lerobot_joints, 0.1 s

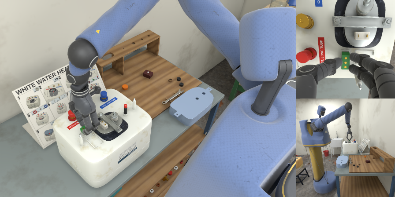R joints 117 2 -107 111 -66 19 17, 573 185 250, 0 0 -100, -100 -3 0, 14, tips 0 -19 176, 15 18 178, -15 18 178. Torso joints 705. Base. Camera -84 528 1113, 50 -52 -70, -67 -74 7
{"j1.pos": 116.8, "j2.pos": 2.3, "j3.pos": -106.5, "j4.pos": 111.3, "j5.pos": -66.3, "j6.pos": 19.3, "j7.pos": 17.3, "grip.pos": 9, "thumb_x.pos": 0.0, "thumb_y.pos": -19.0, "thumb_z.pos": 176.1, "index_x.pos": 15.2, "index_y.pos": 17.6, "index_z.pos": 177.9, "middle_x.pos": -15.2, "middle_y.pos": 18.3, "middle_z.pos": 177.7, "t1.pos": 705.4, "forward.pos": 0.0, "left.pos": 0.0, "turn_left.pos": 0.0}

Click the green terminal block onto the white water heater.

{"j1.pos": 116.6, "j2.pos": 2.2, "j3.pos": -106.6, "j4.pos": 110.9, "j5.pos": -66.3, "j6.pos": 19.6, "j7.pos": 17.0, "grip.pos": 0, "thumb_x.pos": 0.0, "thumb_y.pos": -5.4, "thumb_z.pos": 170.9, "index_x.pos": 15.2, "index_y.pos": 6.6, "index_z.pos": 173.7, "middle_x.pos": -15.2, "middle_y.pos": 7.7, "middle_z.pos": 173.9, "t1.pos": 705.3, "forward.pos": 0.0, "left.pos": -0.1, "turn_left.pos": 0.0}
